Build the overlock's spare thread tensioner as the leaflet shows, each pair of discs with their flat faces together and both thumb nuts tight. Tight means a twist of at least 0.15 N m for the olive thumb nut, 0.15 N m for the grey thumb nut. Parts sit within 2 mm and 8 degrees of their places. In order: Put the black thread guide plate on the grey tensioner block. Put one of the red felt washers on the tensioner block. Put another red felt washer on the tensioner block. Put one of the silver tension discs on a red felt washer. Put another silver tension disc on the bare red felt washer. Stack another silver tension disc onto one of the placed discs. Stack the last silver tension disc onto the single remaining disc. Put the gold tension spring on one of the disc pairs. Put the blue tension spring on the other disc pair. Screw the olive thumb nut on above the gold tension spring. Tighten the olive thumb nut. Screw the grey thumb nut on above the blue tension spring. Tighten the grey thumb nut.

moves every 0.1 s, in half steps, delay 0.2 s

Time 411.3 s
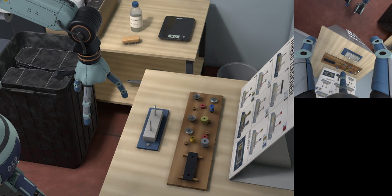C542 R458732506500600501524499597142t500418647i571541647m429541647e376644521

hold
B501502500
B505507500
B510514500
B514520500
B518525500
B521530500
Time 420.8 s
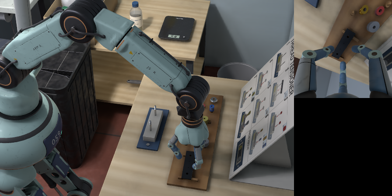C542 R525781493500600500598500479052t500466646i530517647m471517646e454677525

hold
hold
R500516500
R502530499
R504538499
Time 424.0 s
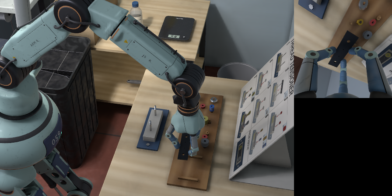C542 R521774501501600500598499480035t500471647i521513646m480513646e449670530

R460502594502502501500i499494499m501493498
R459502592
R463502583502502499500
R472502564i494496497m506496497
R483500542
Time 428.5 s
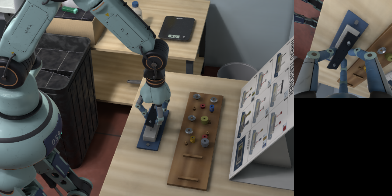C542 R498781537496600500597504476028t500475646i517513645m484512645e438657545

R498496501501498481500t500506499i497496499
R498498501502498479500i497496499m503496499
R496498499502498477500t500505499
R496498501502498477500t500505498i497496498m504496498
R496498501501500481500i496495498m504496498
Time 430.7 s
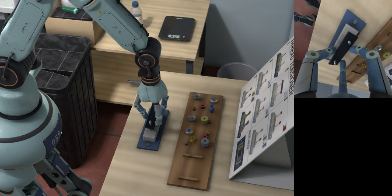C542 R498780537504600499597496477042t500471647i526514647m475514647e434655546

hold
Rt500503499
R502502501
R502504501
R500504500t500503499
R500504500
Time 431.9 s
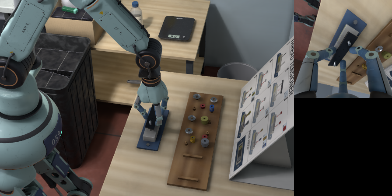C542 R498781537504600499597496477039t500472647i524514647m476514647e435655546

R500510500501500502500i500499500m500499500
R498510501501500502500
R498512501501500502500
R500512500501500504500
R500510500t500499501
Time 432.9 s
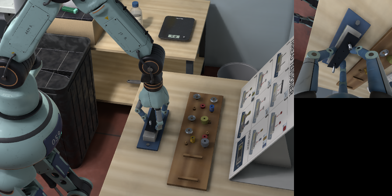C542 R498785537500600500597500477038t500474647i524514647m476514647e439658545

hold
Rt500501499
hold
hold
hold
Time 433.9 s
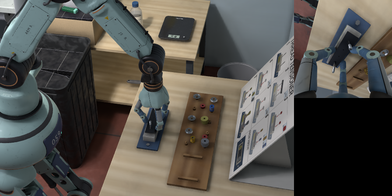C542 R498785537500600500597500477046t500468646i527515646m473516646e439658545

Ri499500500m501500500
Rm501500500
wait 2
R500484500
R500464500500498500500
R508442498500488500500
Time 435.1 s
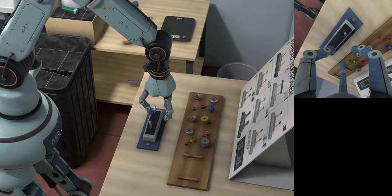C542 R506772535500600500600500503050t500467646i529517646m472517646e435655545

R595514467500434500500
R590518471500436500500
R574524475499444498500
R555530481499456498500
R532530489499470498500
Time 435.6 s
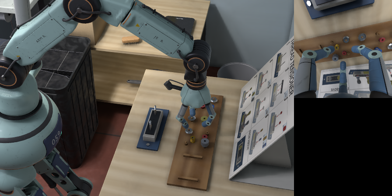C542 R531777526499600500579501561050t500467646i529517646m472517646e454671540

R513526496499484498500
R506516498499492498500
R502510499
hold
hold
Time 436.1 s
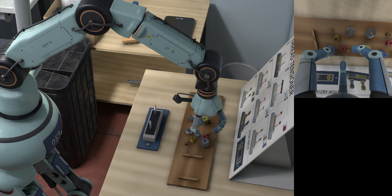C542 R538783524500600500565500576050t500467646i529517646m472517646e461680538

hold
R500504500t500511500i490494500m510494500
R501508502
R499512502t500502500i498499500m501499500
R499514502t500501500i497498499m503498499
R499516502t500503500i497498500m502498500
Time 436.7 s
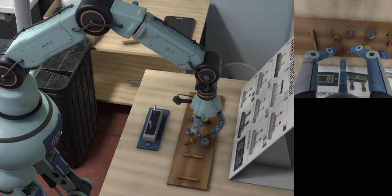C542 R538784524500600500565500576035t500475646i523513647m478513647e461681539

R499518502t500503499i497498499m504498499
R499516502i498499499
R498514501t500499500i501500500m499500500
R500510500t500501500i498499500m501499500
R500508500
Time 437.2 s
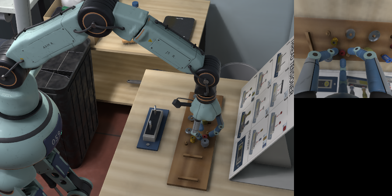C542 R537789525500600500565500576028t500477646i519511646m481511646e462682539

R500508500i498499500
R500506500
R500504500m501500500
Rt500501500
hold
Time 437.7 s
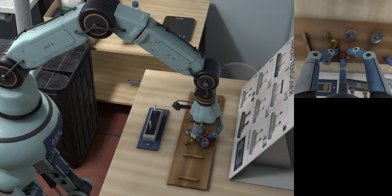C542 R537791525500600500565500576025t500478646i518510646m482510646e463683538

hold
Rt500502500i498499499m502499499
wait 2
Rt500501500m501499500
Ri499499500m501499500
hold
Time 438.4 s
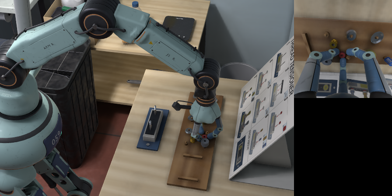C542 R537791525500600500565500576021t500481646i516509645m484509645e463683538

Rt500501500
Ri499500500m501500500
Ri499500500
Rt500501500
Rm501499500
Rt500501500
Ri499499500
Rt500501500
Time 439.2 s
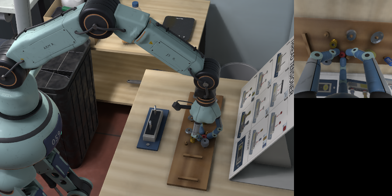C542 R537791525500600500565500576018t500482646i514508645m486508645e463683538

R500494500
R500484500m501499500
R500464500t500501500i499500500
R498442501
R482430501t500502500m501499500
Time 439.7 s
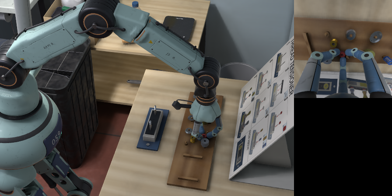C542 R537789525500600500565500576016t500482646i513507645m486508645e463683539

R457430504m502499499
R433444506i499499500
R411472510t500502499
R401492511
R401500511m502498500
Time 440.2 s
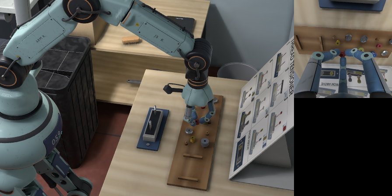C542 R528773526501600500565500576015t500483646i512507645m487508645e452669540

R403500510
R407500509
R423504507i499499500m502498499
R450508506
R472508504
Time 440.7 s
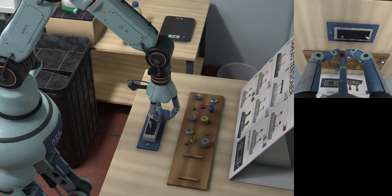C542 R502772529501600500565499576014t500484646i512507645m487508646e434655543

hold
Rm502497499
hold
hold
hold
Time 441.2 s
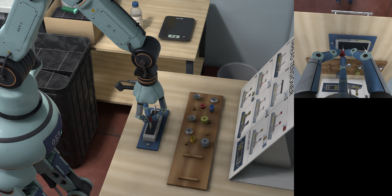C542 R494773529500600500565500576014t500484646i512507645m487508646e430652544

hold
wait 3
R500500500503500497500
R499502502509500489500
R499504504512500484500
R499506502
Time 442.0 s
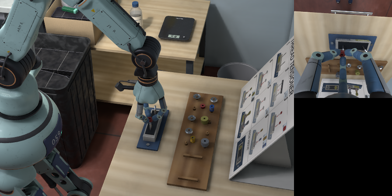C542 R494773529501600501565499576013t500484646i512507645m487507646e429652543

R500506500
R500508500
R500510500
R500510500
R500510500
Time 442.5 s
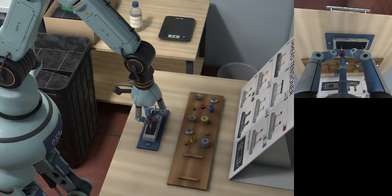C542 R494775530508599506565490576013t500484646i512507645m487507646e428652543

R500510500
R500510500
R500510500
R500510500
R500512500
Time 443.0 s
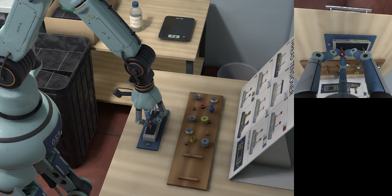C542 R494777530508599506565490575013t500484646i512507645m487507646e430653542

R500512500
R500510500
R500510500
R500510500
R500510500
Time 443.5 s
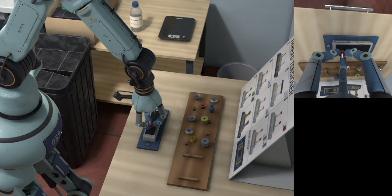C542 R494780530508600506565490575013t500484646i512507645m487507646e432654542

R500510500
R500510500
R500510500
R500508500
R500504500
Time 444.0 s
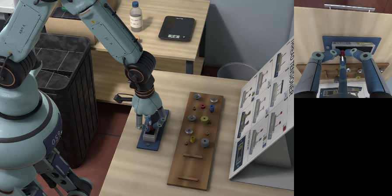C542 R494783530508600506565490576013t500484646i512507645m487507646e434655541

hold
hold
Rt500501500i499500500m502499499
Rt500501500i499500500m501500500
Rt500498500i502501500m498501500
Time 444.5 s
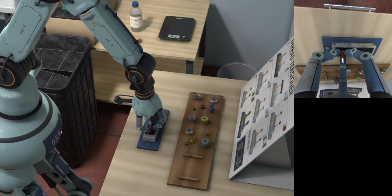C542 R494784530508600506565490576013t500484646i512507645m487507646e434655541

Rt500496500i504502500m496502500
Rm497501500
Ri502501500
Rt500498500
hold
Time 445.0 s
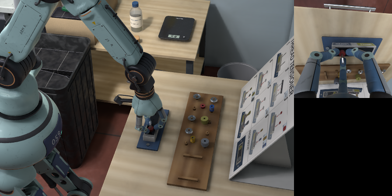C542 R494784530508600506565490575021t500480646i515509645m484509646e434655541

hold
R500496500
R500488500
R500474500i502501500m498501500
R505456505500498500500t500500501i503501501
R516440512498492501500i503502501m498501500
R536448525499484502500
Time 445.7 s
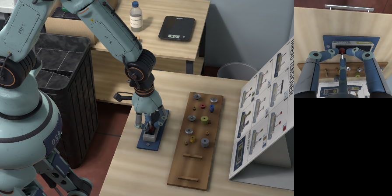C542 R494780530508599506565490576023t500479646i516509645m484509646e432654541

R564478543497480505500
R581504554497476505500
R586512557497474503500
R585510559496474501500t500499500
R583510558496476501500
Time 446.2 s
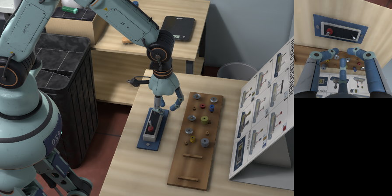C542 R510773540504600505551494586025t500479647i518511646m482510646e436656545

R582512556496476501500
R584514558496474501500
R574522550498476501500
R554536539498480501500
R534540524498486501500
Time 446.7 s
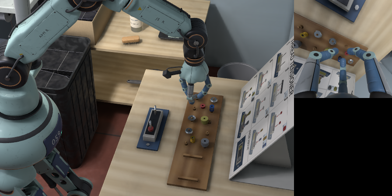C542 R532776556500600501528499596026t500478647i518511646m482510646e454670552

R518536512499492498500
R507526504499496498500
R500516500
R500506500
hold
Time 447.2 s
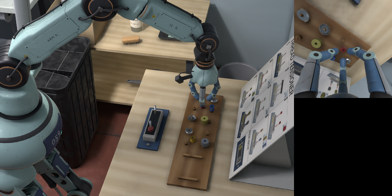C542 R539785561500600500519500598026t500478647i518511646m482510646e462680555

hold
R498514501
R498526501
R498526501
R500520500
R500510500
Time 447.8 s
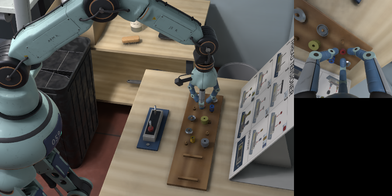C542 R539788561500600500519500598026t500478647i518511646m482510646e463681556

hold
hold
Rt500505500i497498500m503498500
hold
Rt500505500m503498500
Rt500504500i497498500m504498500
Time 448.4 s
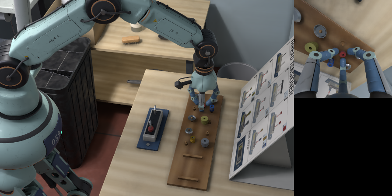C542 R539791561500600500519500598025t500479647i518511646m483510646e464682556

Ri497498500
Rt500502499i497498499m503499499
Rt500503498i497498498m503498498
Rt500504498i496498498m504498498
R500496500t500503499m503498499
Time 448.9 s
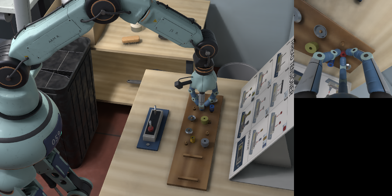C542 R539791561500600500519500598015t500485647i514508646m487508646e464682556

R500484500
R500464500500502500500
R498442499500506500500
R484430494500512500500
R463428487500518500500
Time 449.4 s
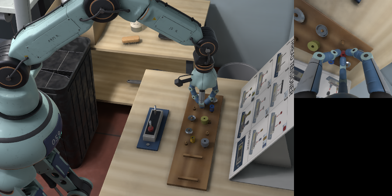C542 R539787561500600500519500598014t500486646i513508646m487507646e463681556

R438444478500520500500
R417468471500520500500
R406490468501520502500
R403498465501522502500
R407500466501520502500
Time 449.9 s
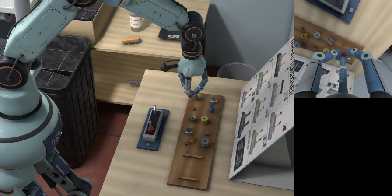C542 R526771557501600500534500594014t500486646i513508646m487507646e449665553

R413502470501518502500
R429504476499514502500
R452506482499510502500
R475508490
R491506496
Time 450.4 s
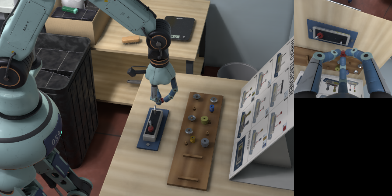C542 R502772548501600500551500586014t500486646i513508646m487507646e433654550

Ri498498499m504498498
hold
hold
hold
hold
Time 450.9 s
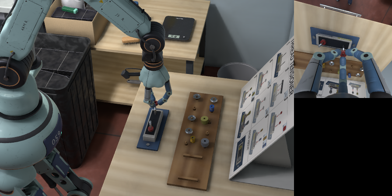C542 R498773547500600500552500585014t500485646i513508646m487507646e432653549

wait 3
R500502500
R499504502
R499508502
R498510501
R500512500
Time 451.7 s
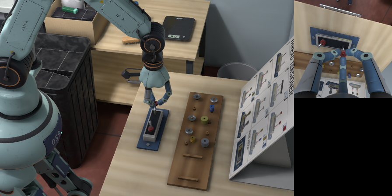C542 R498773547500600500552500585014t500485646i514508646m487507646e432653549

R500512500
R500510500
R500510500
R500510500
R500510500
